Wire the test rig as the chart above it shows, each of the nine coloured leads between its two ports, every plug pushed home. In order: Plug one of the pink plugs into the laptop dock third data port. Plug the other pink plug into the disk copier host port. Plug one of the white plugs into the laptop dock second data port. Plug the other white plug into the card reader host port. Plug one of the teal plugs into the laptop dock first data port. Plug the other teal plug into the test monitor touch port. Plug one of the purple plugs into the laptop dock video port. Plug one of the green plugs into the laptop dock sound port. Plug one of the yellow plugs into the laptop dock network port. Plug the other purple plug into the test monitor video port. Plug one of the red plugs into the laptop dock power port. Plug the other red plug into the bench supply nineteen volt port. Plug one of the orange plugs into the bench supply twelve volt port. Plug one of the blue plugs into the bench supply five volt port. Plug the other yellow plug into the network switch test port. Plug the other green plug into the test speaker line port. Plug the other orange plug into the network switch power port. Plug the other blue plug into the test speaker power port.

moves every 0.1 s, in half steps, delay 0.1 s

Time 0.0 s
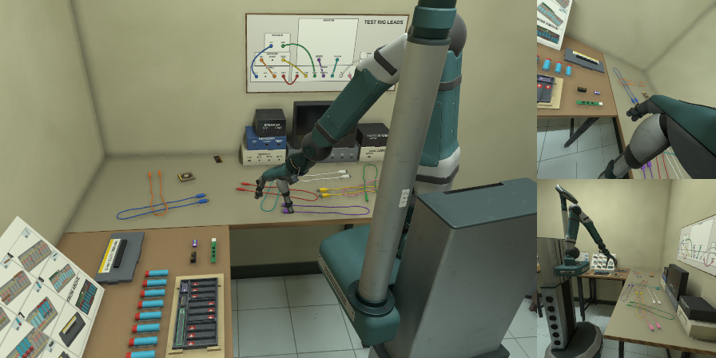C530 R503649478500600499423500563096t515488623i521606624m504606625e570527429

hold
Rm500498500
Ri498500500m500481499
Ri496500500m500456485
Ri495500500m501444462
Rm502457456
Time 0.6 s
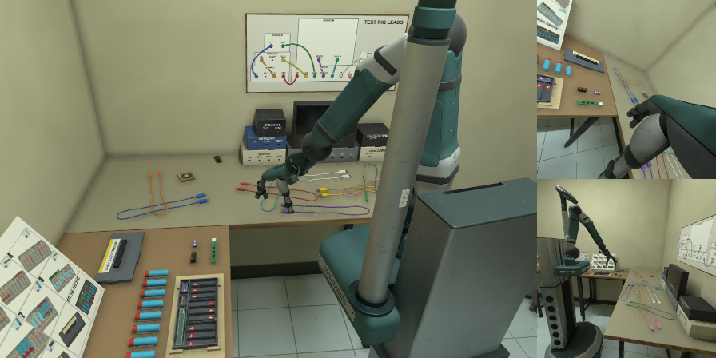C530 R503649478500600499423500563087t515488623i519605624m504574618e570527429

Ri498500500m502480467
Rm501495486
Rm501498493
Rm500500495
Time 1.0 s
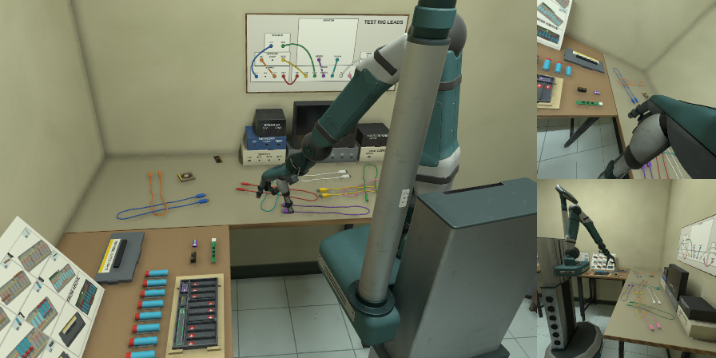C530 R503649478500600499423500563072t515488623i516605624m506543579e570527429

R500504500
R500518500e500518500
R500534500e501536499
R500548500e499548501
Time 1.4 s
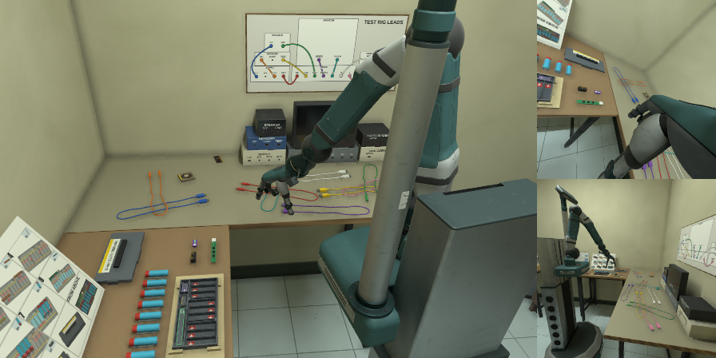C530 R503652478500600499423500563072t515488623i516605624m506544574e570528430

R500554500e491546508
R500550500e493544505
R500544500e500544500
R500542500e501544499
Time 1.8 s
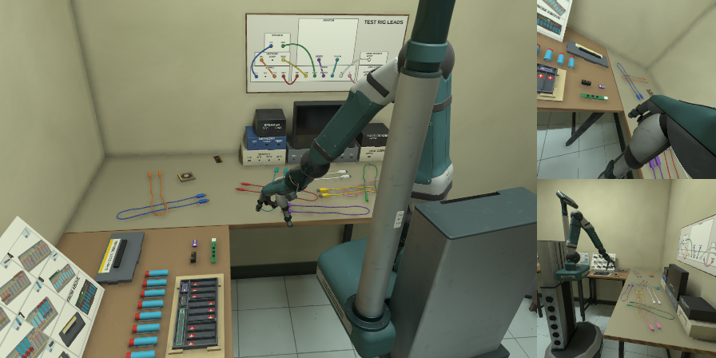C530 R503662478500600499423500563072t515488623i516605624m506544574e569538431

R501544499e500544500
R500536500e507542495
R500518500e512530489
hold
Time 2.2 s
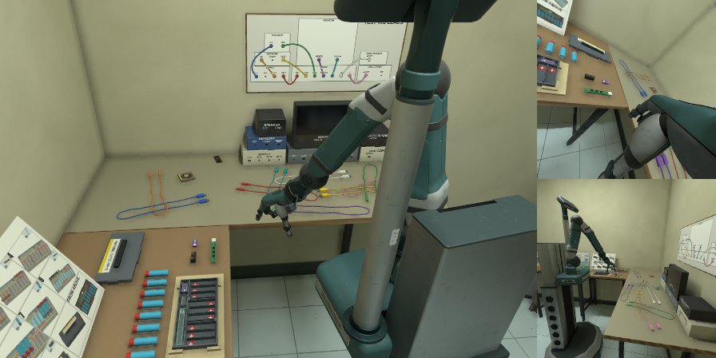C530 R503671478500600499423500563072t515488623i516605624m506544574e569547430

hold
hold
hold
hold
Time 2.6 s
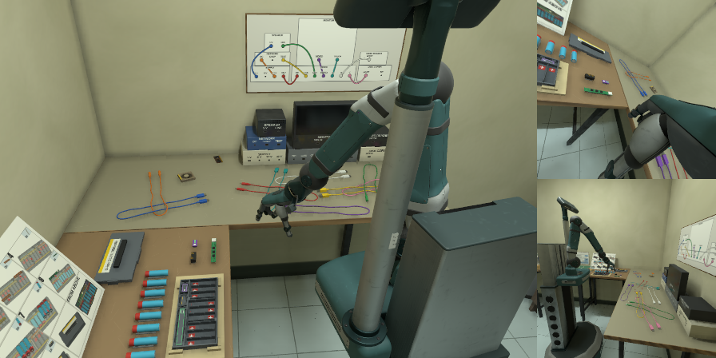C530 R503670478500600499423500563072t515488623i516605624m506544574e570548429

B501500502
B503500508
B506500516
B510500525
B513500533
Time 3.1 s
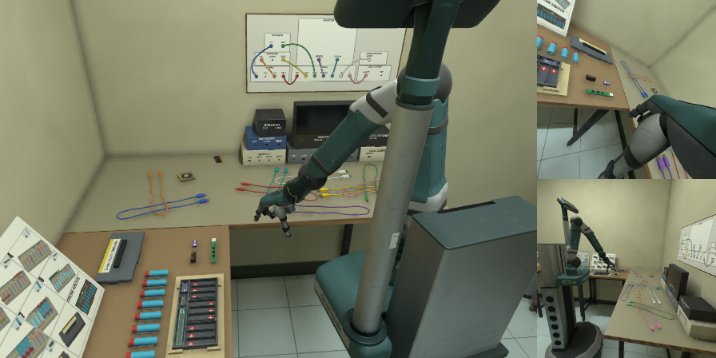C530 R501670478500600499421500562072t515488623i516605624m506544574e570548430

B515501540
B518501547
B521501553
B523501559
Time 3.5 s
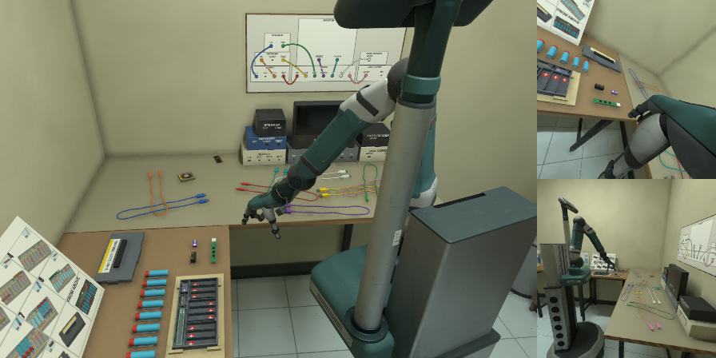C530 R492670474500600499415500553072t515488623i516605624m506544574e565548434

R499502499 B525502565
B528502571
B530502575
B531502578
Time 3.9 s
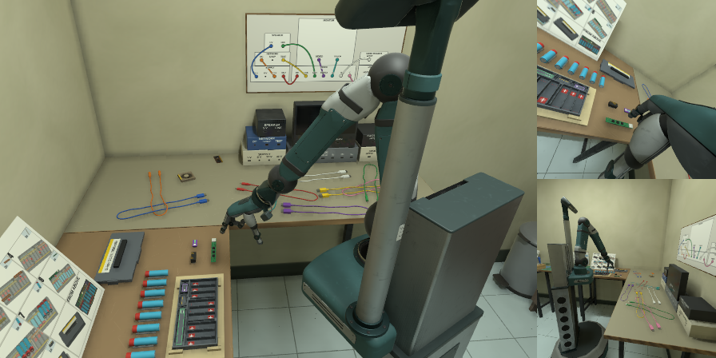C530 R478671465500600499407500536072t515488623i516605624m506544574e557549440

B532503583
B533503585
B534503586
B534503587
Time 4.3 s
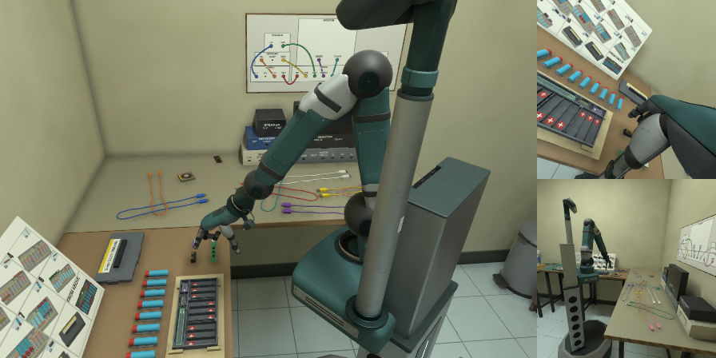C530 R462671451500600499401500513072t515488623i516605624m506544574e545549444

B535503588
B534503587
B534503587
B533503585
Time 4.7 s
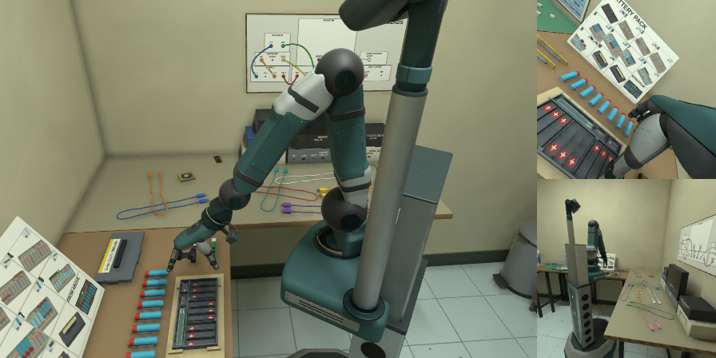C530 R449671432500600499401500488072t515488623i516605624m506544574e531549446

B532503582
B531503579
B530503575
B528502570
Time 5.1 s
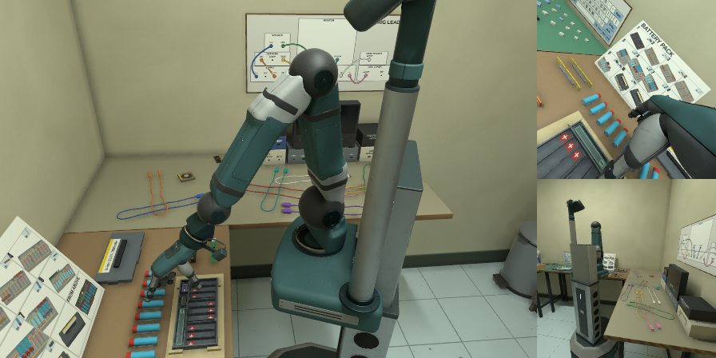C530 R442671411501600499406500465072t515488623i516605624m506544574e518549445

B526502565
B524502560
B521502555
B518502547
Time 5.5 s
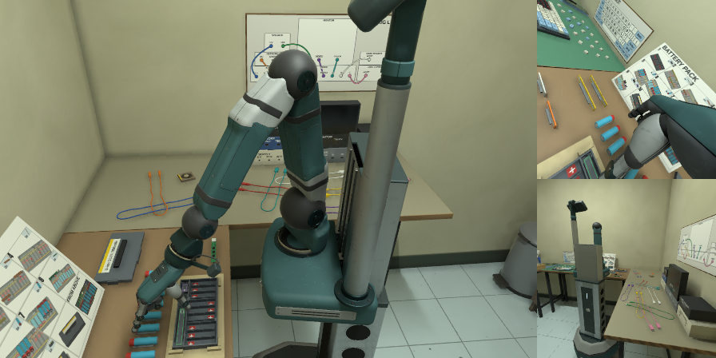C530 R440671393501600499415500447072t515488623i516605624m506544574e508549441

B516501541
B513501534
R499500501 B510501526
B507501519
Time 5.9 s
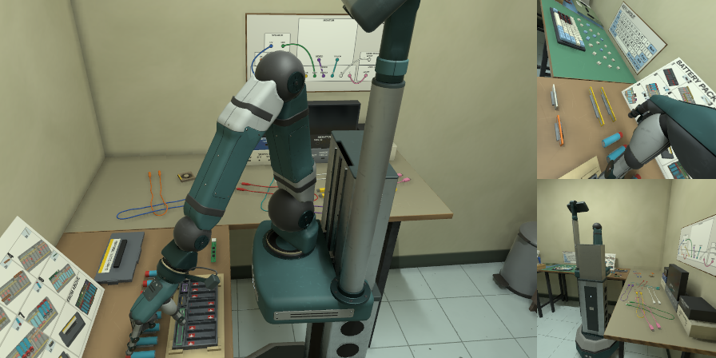C530 R440671382501600499422500437072t515488623i516605624m506544574e502549438

B504501512
R499500501 B500501505
B495501502
B490501502
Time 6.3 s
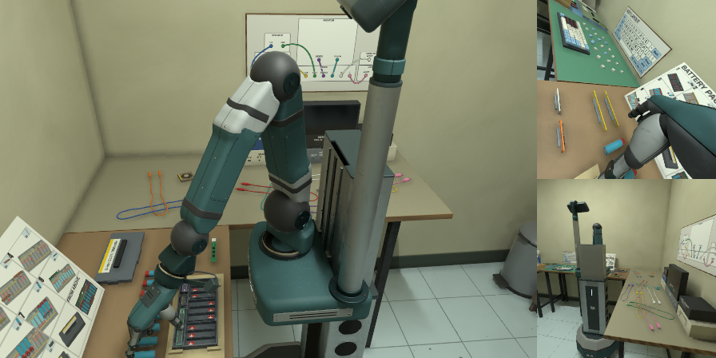C530 R440671380501600500424500435072t515488623i516605624m506544574e500549437

B484501503
B479501504
B473501506
B468500507
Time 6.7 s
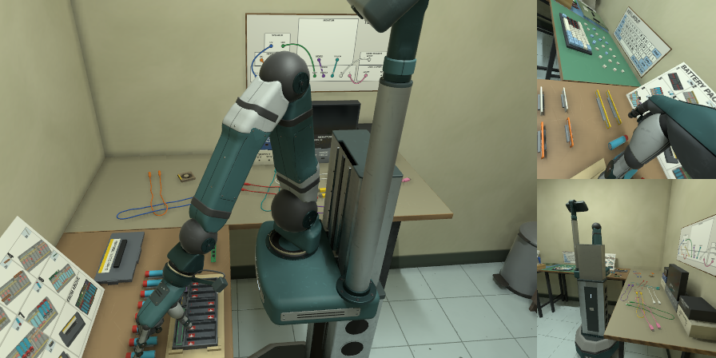C530 R445671381501600500423500436072t515488623i516605624m506544574e506549438

B462500508
B457500507
B452500507
B448499507
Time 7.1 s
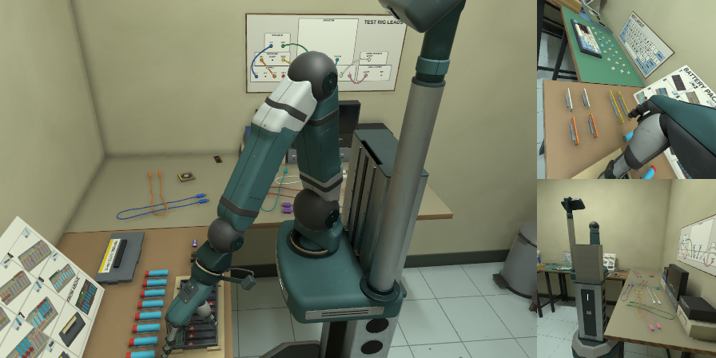C530 R460671382501600500423500436072t515488623i516605624m506544574e521549439

B444499507
B440499505
B436499504
B433499504
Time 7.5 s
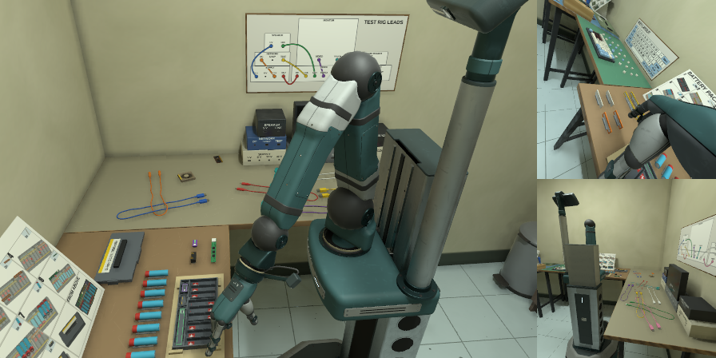C530 R483671384501600500424500435072t515488623i516605624m506544574e543549441

B430498503
B428498502
B426499501
B424499499
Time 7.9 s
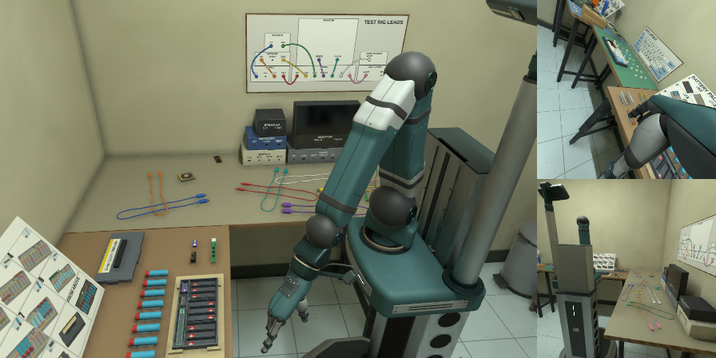C530 R512671386501600500424500435072t515488623i516605624m506544574e572549444

B423499499
B421499499
B421499498
B421499498
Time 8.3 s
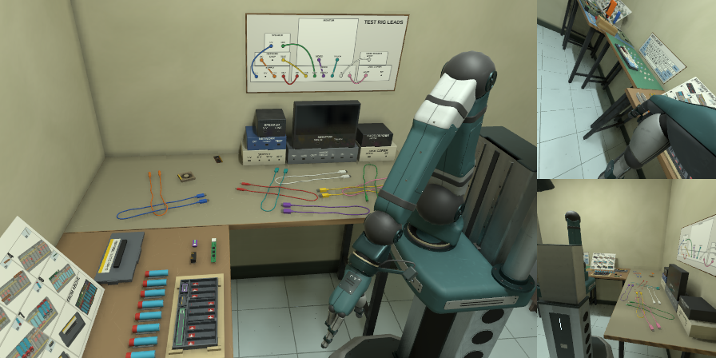C530 R543671390501600500424500435072t515488623i516605624m506544574e603549447

B422499498
B422499498
B424500498
B425500497
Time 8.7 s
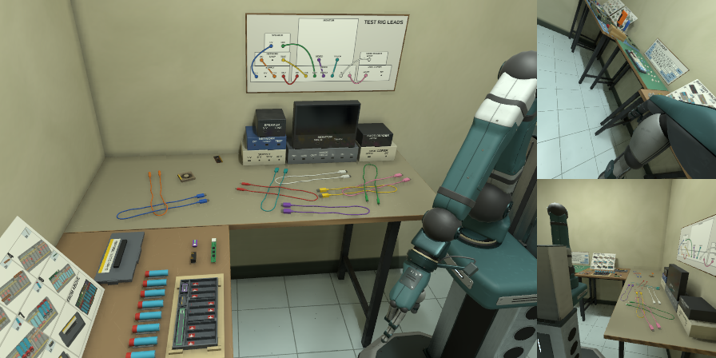C530 R576671393501600500424500434072t515488623i516605624m506544574e635549451

B427500499
B430500500
B432500500
B436500500
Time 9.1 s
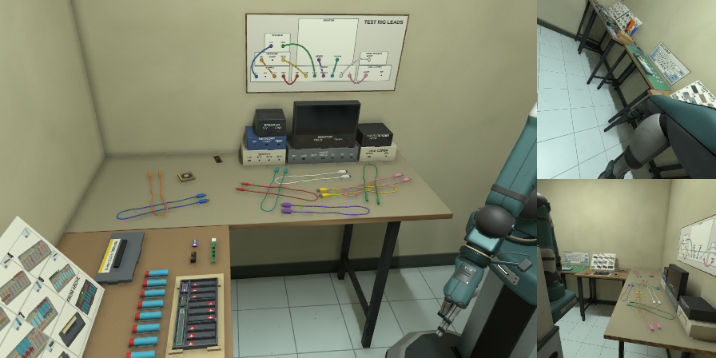C530 R606671397500600500424500435072t515488623i516605624m506544574e665549454

B439500500
B443500499
B447500499
B451500500
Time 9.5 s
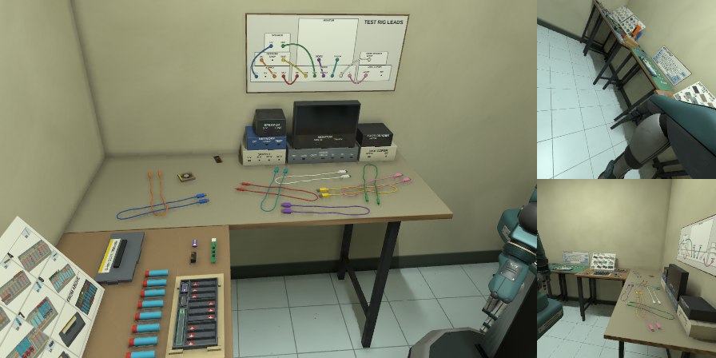C530 R631671399500600500424500435072t515488623i516605624m506544574e690549457

B456500500
B461500500
B467500500
B472500500
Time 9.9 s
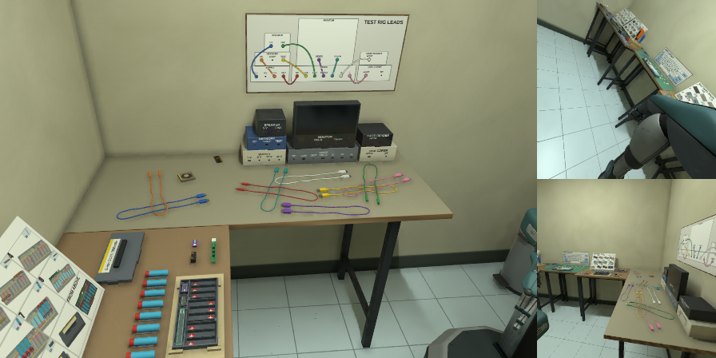C530 R649671401500600500424500435072t515488623i516605624m506544574e709549459

B477500500
B483500500
B489500500
B494500501
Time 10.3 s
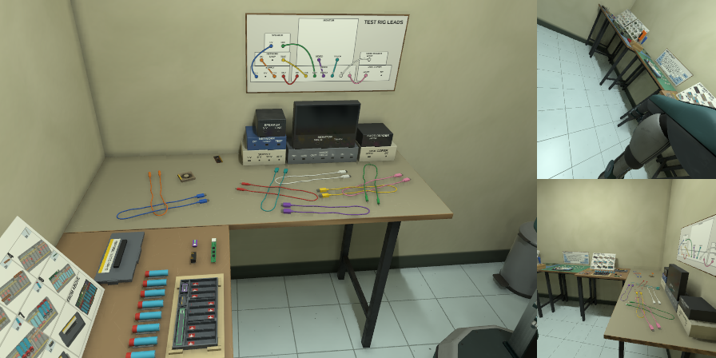C530 R659671403500600500424500435072t515488623i516605624m506544574e719549460

hold
hold
hold
R497500527508506491500t500508501i499493501 B500500500
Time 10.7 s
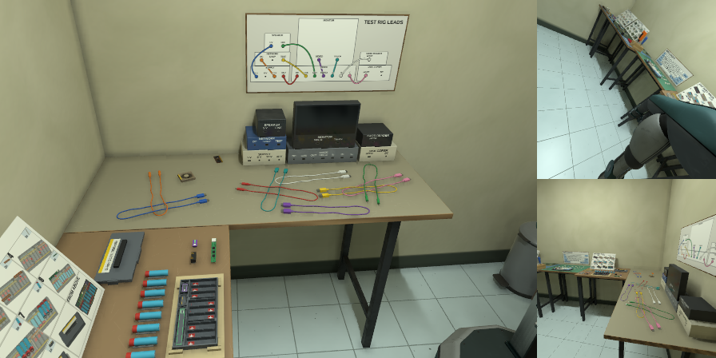C530 R660671403501600500424500435072t515488623i516605624m506544574e720549460

R495500557517514478500t500512501i499489501
R491498591526526464500t500514501i500487501
R489498615531534453500t500511498i500490497
R487498630532540448500t500505499i500494498
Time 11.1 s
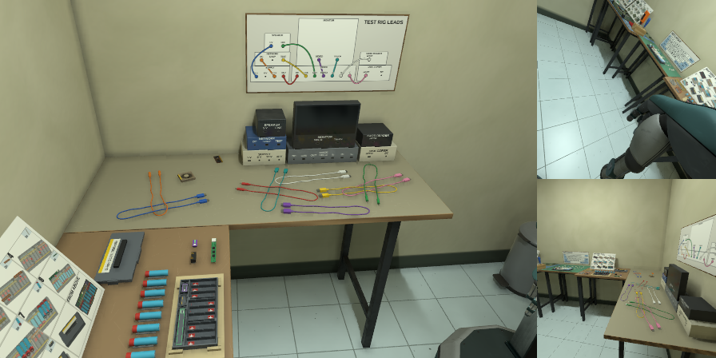C530 R660671413515599509419517443055t515499624i515595625m506544574e721548462

R484500638529542446500t500504497i500497498
R485502644522546450500t500504501i500495501m500500499
R486504648514550457500t499500500i500499498m500500501
R489504648508554464500t500501501i500499500m500500501
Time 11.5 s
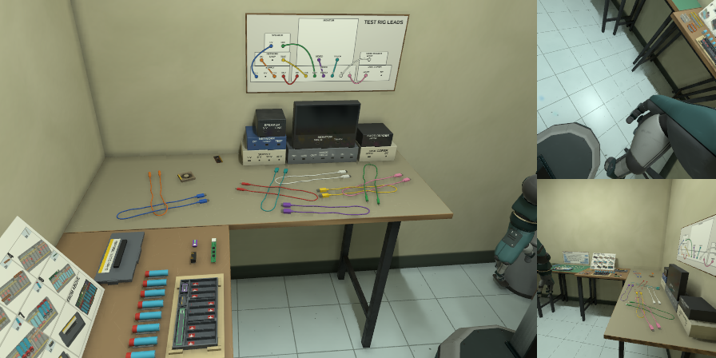C530 R660670440552584516420555475045t515506622i515587623m506544574e714549463

R490504644504556471500t500504501i500496500m500500499
R490506638502556480500t501510500i501491500m500500497
R491508634501554487500
R491510631500552494500m500500497
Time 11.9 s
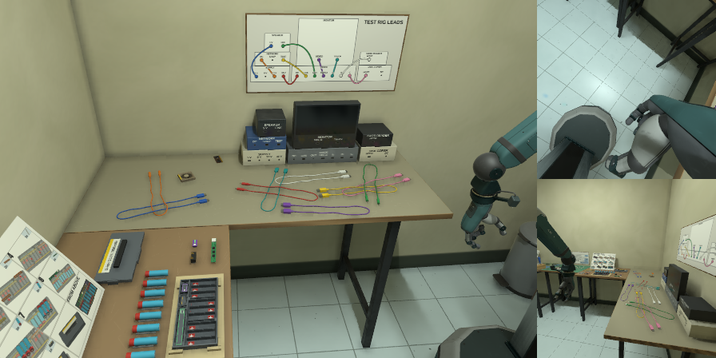C530 R659671470571570494430571506038t515510624i515582623m506544573e705551470

R492510629500550497500t500502500m500500497
R490510630500548500500t499490499i499510499m500500503
R488510631501546501500t499491500i499508500
R488510631501542501500t500496501i500503500m500500502
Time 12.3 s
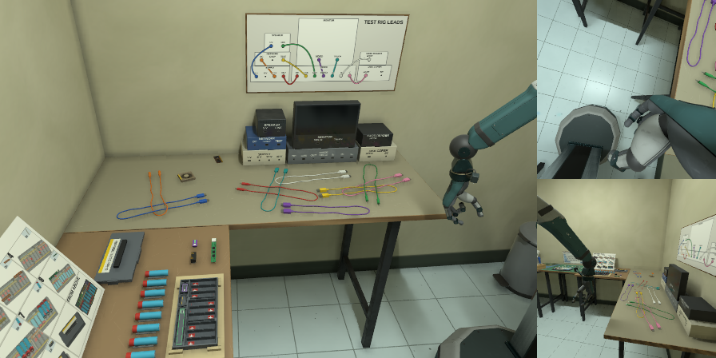C530 R657672497566568468439574530032t516514623i516579622m506543571e700554482

R488510631501538501500t500505501i500494500m500500497
R487512633504534504500
R487512633508530509500t500505500m500500497
R488512631514528515500m500500497
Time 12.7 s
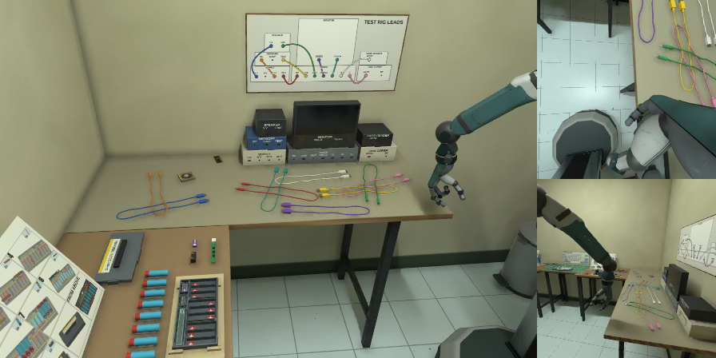C530 R655674524555568452450573546034t515512624i516580622m506543571e696560497

R490512630518526519500m500500497
R490514632525524523500m500500497
R490516632531520528500m500500497
R491516631540518533500m500500497
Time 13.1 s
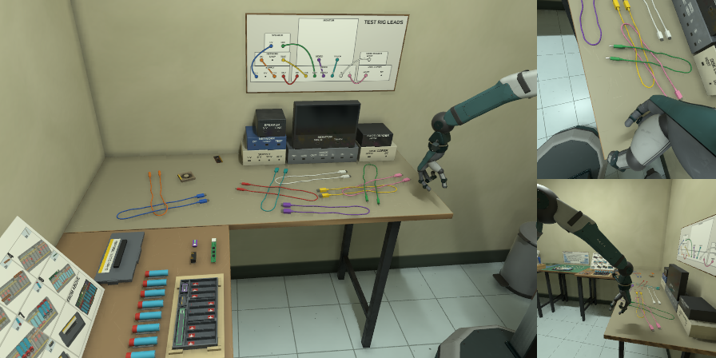C530 R653677551537579451452561563031t515515624i516578622m506544568e697565507

R494516628548518537500m500500497
R495516626552516538500m500501498
R496516622553514536500m500501498
R496514604546510530500
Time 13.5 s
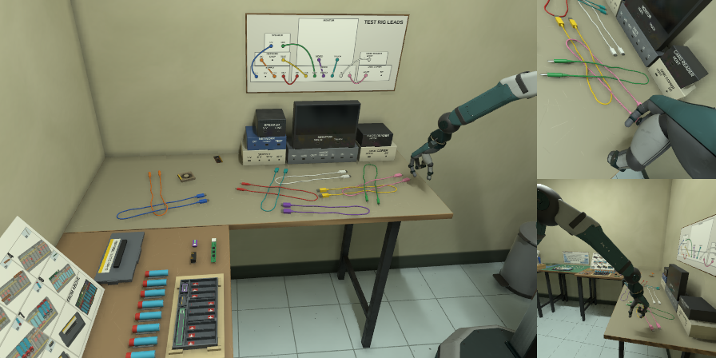C530 R650681578511596475451527583031t515515624i516578622m506544564e700567513

R499512577535508523500m500501499
R500506543522504514500
hold
hold
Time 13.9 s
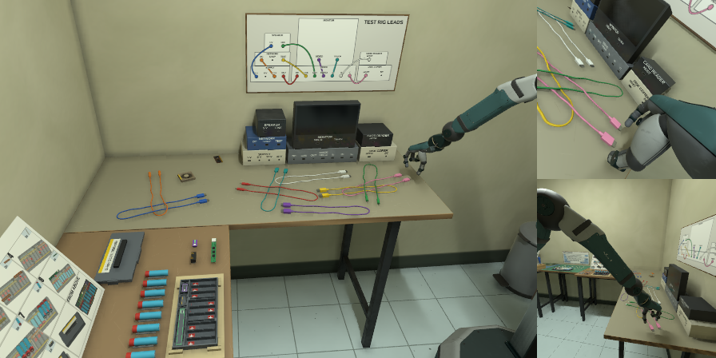C530 R649684595495600499454499589032t515515624i516578622m506545563e700570518

hold
R496516486488500495500
R491532474480498490500
R491544471478498489500
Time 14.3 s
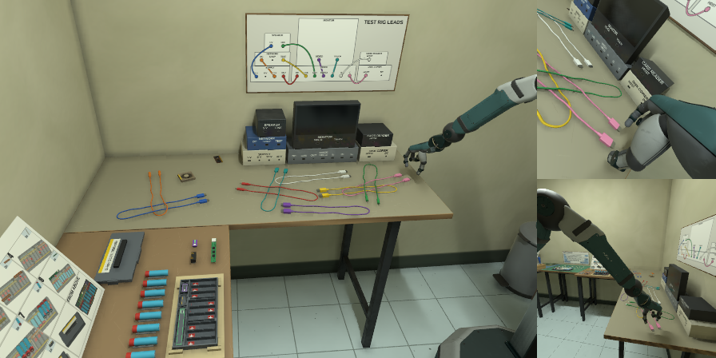C530 R649685594495600497454500589032t515515624i516578622m506545563e700570518

R493544478484498491500
R496540486491500495500
R497530497
R496518504
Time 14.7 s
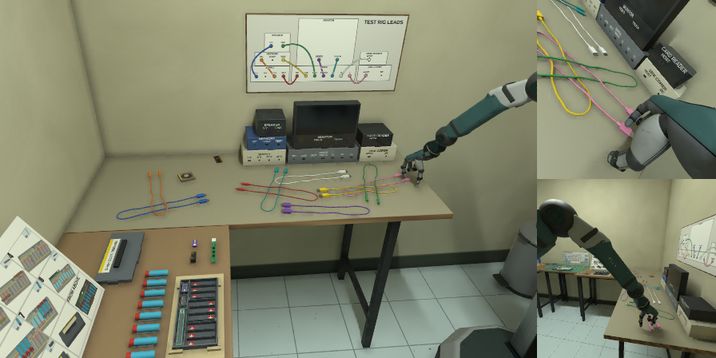C530 R648694589502599486454514588032t515515624i516578622m506545563e697575521

R493514507499500499500
R488512519i500503501
R482510529t500499500i500506501
R481506534
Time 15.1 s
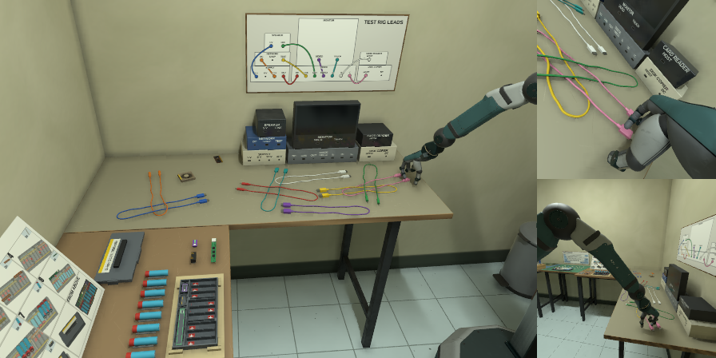C530 R646695591501599486454513588029t515515624i516571620m506545563e696577523

R482494529
R494470513i500501500
R504458498501500501500t500503500i500498500m500500501
R517466496509502505500t501513498i501488498m500499502
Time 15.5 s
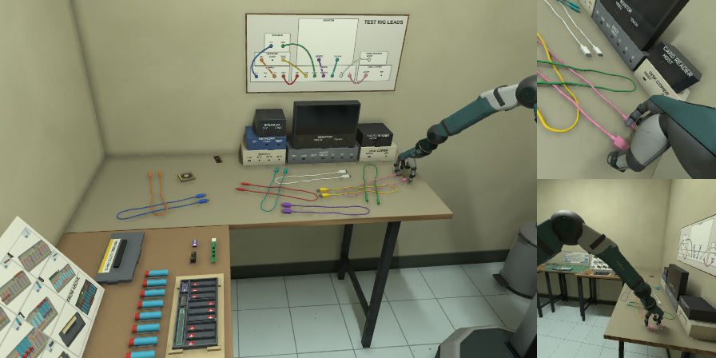C530 R643693597502599485454514588033t515514624i516579621m506545563e694579525

R528486501516502509500t500494496i500500488m500498512
R534496506520504510500t501497488i501500486
R533498508519504509500t500495484i500503489
R522500506512502505500t500503486i500495496
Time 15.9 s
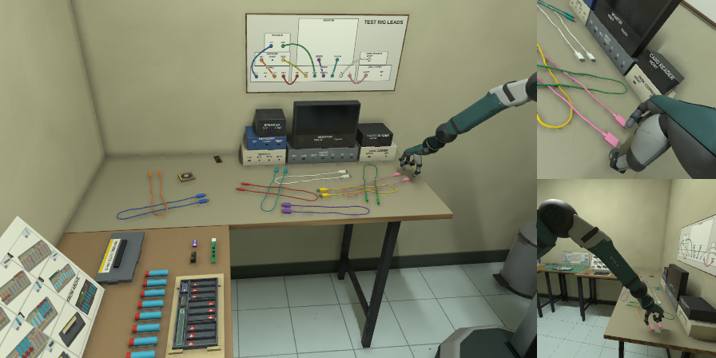C530 R648689597497600495455503589029t516515620i516574612m506543572e698574522

Rt500508492
R501500501t501509497i501495500
Rt501504499i501496500
Rt500501500
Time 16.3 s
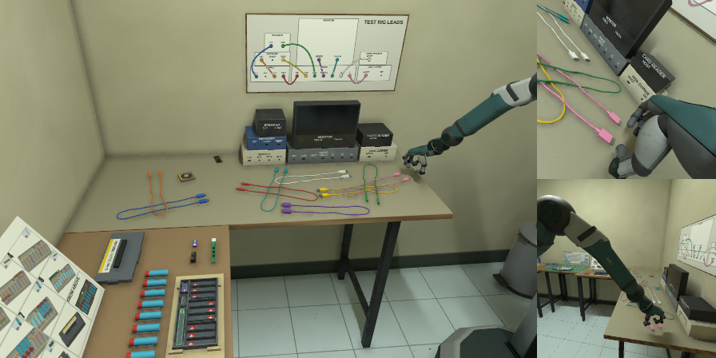C530 R650689598495600500455498590020t516521606i517570608m506543575e700573522

Rt500500501i500498500
Rt500503500
Rt501504500
R496494499t501502501i500500501
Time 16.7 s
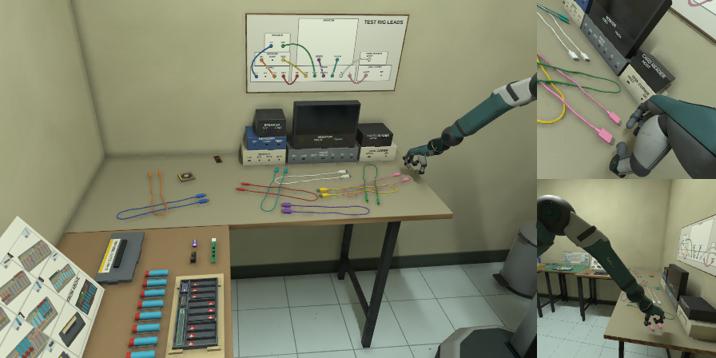C530 R650689598495600500455498590017t517524607i517567608m506543575e700573521

R485480492500498500500t500496507i499506507
R480470490500496500500t498487512i498513511
Rt496482512i498516510
Ri499511506
